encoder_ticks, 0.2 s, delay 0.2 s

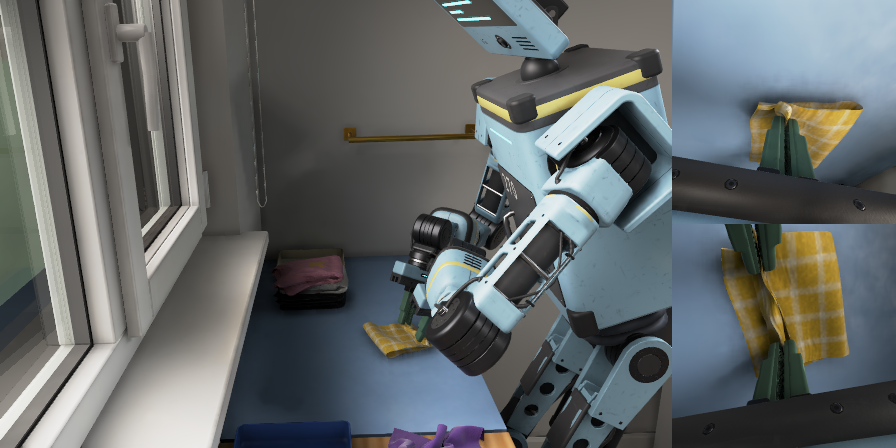R joints 20 28 -45 130 17 -82 -55, 316 -83 787, 32 32 -89, 87 28 41, 3. L joints 65 24 -97 126 -160 84 28, 286 3 791, 33 -25 -91, 92 30 25, 3. Torso joints 464. Base. Camera 442 1195 1416, 2 -95 -30, -100 -1 -3
2281,2369,1533,3526,2236,1112,1419,3,2785,2320,942,3480,231,3003,2372,3,464,0,0,2048

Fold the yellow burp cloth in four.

2279,2380,1540,3528,2245,1118,1417,16,2784,2310,943,3471,232,3005,2372,16,464,0,0,2048
